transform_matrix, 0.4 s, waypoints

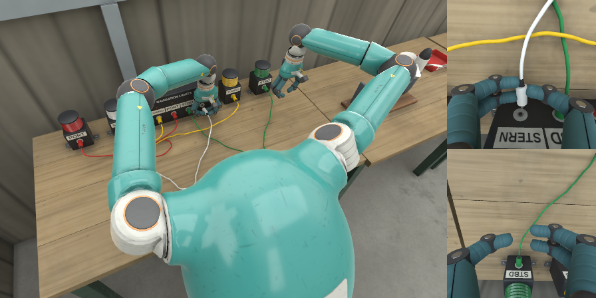R 457 -384 930, 0 1 -100, -10 100 1, 23, tips 0 -20 129, 12 19 131, -12 19 130. L 554 -94 847, 6 0 -100, 2 100 0, 8, tips 0 14 129, 12 -10 130, -12 -12 130. Base. Camera -175 189 1614, 55 -28 -79, -42 -91 2
right matrix: -0.995 -0.096 -0.003 0.457 -0.096 0.995 0.014 -0.384 0.002 0.014 -1.000 0.930; gripper: 0.023; thumb: 0.000 -0.020 0.129; index: 0.012 0.019 0.131; middle: -0.012 0.019 0.130
left matrix: -0.998 0.020 0.059 0.554 0.020 1.000 -0.001 -0.094 -0.059 0.000 -0.998 0.847; gripper: 0.008; thumb: 0.000 0.014 0.129; index: 0.012 -0.010 0.130; middle: -0.012 -0.012 0.130
base: 0.000 0.000 0.000

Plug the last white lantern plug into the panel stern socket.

right matrix: -0.995 -0.096 -0.003 0.458 -0.096 0.995 0.014 -0.384 0.002 0.014 -1.000 0.930; index: 0.012 0.020 0.131; middle: -0.012 0.019 0.131
left matrix: -0.995 0.083 0.062 0.563 0.083 0.997 -0.005 -0.094 -0.063 0.000 -0.998 0.849; gripper: 0.000; thumb: 0.000 0.004 0.124; index: 0.012 -0.003 0.126; middle: -0.012 -0.003 0.126
